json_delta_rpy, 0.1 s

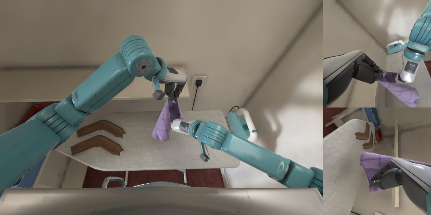R 393 -90 1125, 53 -18 -83, 32 95 0, 0, tips 16 41 125, 22 49 125, 4 47 125. L 409 -42 1308, -1 0 -100, -56 83 1, 0, tips 15 -41 124, 21 -49 125, 6 -48 126. Base. Head 0 54. Camera 84 0 1698, 58 0 -81, 0 -100 0

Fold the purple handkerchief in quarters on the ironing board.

{"right": {"position": {"x": -0.6, "y": -2.0, "z": 1.0}, "rotation": {"roll": 0.0, "pitch": 0.2, "yaw": 0.3}}, "left": {"position": {"x": -0.8, "y": -0.8, "z": -0.2}, "rotation": {"roll": 0.0, "pitch": 0.0, "yaw": -0.3}}}
